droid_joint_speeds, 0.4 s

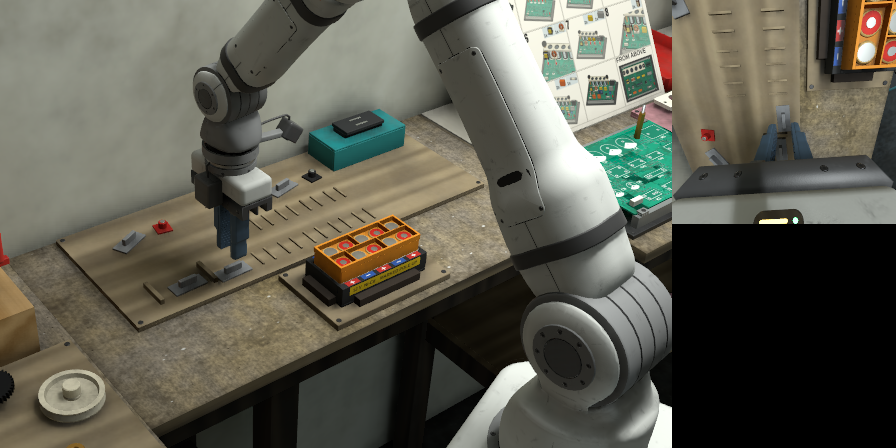R joints 13 34 107 0 39 95, 565 -119 48, 0 0 -100, -95 32 1, 20. Torso joints 463. Camera -91 792 848, 40 -72 -56, -86 -51 5

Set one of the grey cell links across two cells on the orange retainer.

[0.00, 0.02, 0.02, -0.02, -0.05, 0.02, 0.82, 0.000]
